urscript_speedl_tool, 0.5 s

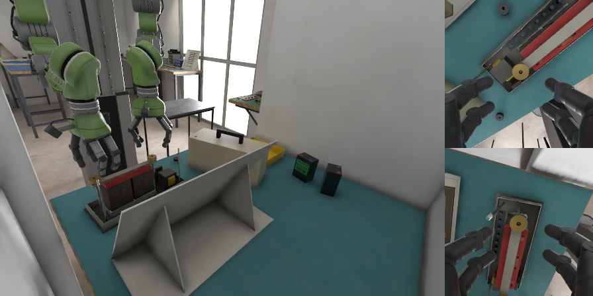R -317 322 494, -1 100 0, -89 -1 46, 64, tips 18 -40 146, 18 40 147, -18 40 147, -18 -40 147. L -210 311 636, 1 100 0, -99 1 -13, 63, tips 18 40 146, 18 -40 146, -18 -40 146, -18 39 147. Base. Camera 494, 3 45 89, 100 -7 0

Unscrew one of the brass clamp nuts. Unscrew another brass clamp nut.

speedl(in_tool([-0.001, 0.000, 0.000, 0.00, 0.00, 0.00]), a=5) # right
rq_move(126) # right
set_thumb([0.000, 0.000, 0.000]) # right
set_index([0.000, 0.000, 0.000]) # right
set_middle([0.000, 0.000, 0.000]) # right
set_ring([0.000, 0.000, 0.000]) # right
speedl(in_tool([0.001, 0.005, 0.011, 0.00, -0.01, 0.01]), a=5) # left
rq_move(126) # left
set_thumb([0.000, 0.000, 0.000]) # left
set_index([0.000, 0.000, 0.000]) # left
set_middle([0.000, 0.000, 0.000]) # left
set_ring([0.000, 0.000, 0.000]) # left
set_base([0.000, 0.000, 0.000])
